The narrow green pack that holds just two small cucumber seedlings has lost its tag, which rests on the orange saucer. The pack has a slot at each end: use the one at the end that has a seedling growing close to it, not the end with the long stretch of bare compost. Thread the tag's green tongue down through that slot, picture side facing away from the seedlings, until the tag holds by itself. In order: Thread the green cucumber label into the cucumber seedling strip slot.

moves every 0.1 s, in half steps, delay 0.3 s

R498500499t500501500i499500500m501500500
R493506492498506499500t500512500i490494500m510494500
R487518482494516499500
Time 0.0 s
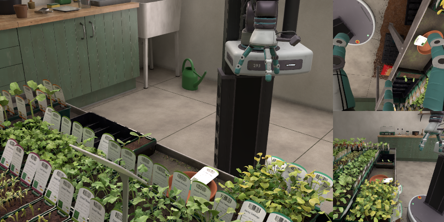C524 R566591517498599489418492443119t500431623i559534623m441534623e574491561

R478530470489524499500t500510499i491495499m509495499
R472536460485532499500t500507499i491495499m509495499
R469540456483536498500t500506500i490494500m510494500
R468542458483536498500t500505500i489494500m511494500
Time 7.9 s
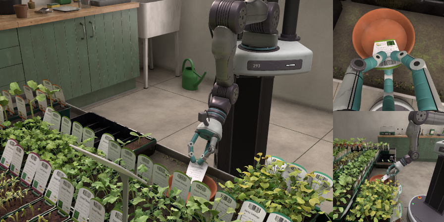C524 R520645485461564434442538572011t500491623i509505623m485508623e541550520

R499496502t500516490i479488484m522488487
R500494500t500503499i497498499m504498500
R500488500t500499500i499500500m496502502
R501482503t500511493i485491489m509495494
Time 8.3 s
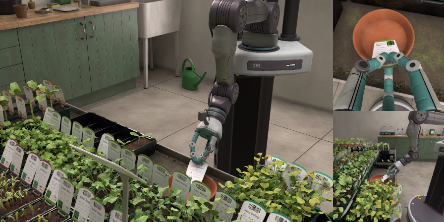C524 R520644485461564434442538572003t500495623i505503623m488507622e541549520

R501470503t500524483i471483472m525486479
R499462502t500530474i465480458m531482467
R499460502t500529475i466480459m528484470
R499464502m528484471
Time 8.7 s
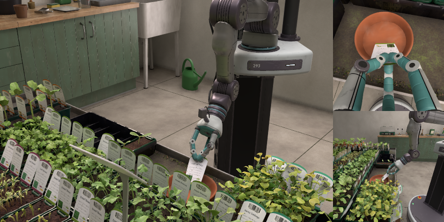C524 R520642485461564434442538572000t500495623i504503623m491505621e541547521

R500476500t500528476
R500490500
hold
hold
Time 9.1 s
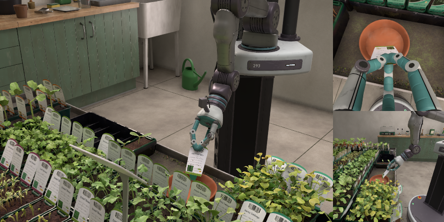C524 R520634485461564434442538572000t500496622i503502623m494503619e542540522

R487488520504504500500
R474474540508506502500
R463462557511510501500
R455458567513512500500
R452458572515512501500
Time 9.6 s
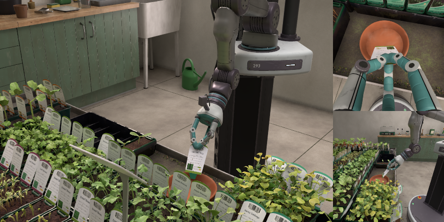C524 R520633485461565434442538572000t500496622i503502623m494503619e541537523

R452460576515512501500
R453466579516514500500
R453474584517514498500
R454482586517516498500
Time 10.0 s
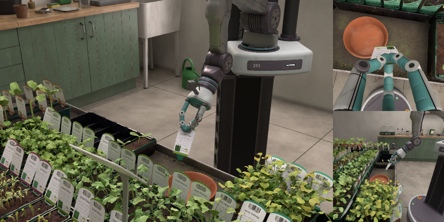C524 R511625499456570444448530580000t500496622i503502623m494503619e537527532

R455488587515516497500
R457496588515516497500
R459504585514516496500
R463514569509516496500
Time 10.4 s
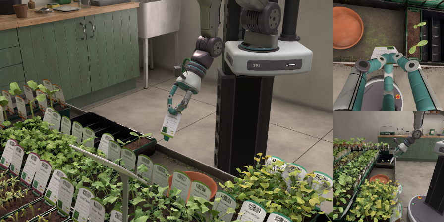C524 R502619515452576457456521587000t500496622i503502623m494503619e534518544

R469520549504514497500
R481516526
hold
hold
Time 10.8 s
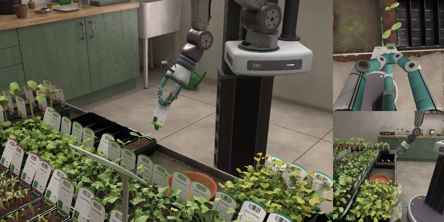C524 R495620532450581469467515593000t500496622i503502623m494503619e529516553

hold
R493510496
R485518490
R488520489
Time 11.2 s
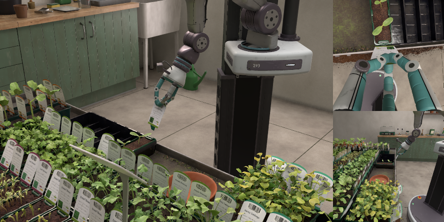C524 R492622535449581472470514594000t500496622i503502623m494503619e526518554

R494518494
R499514497
R500512500
R502512501
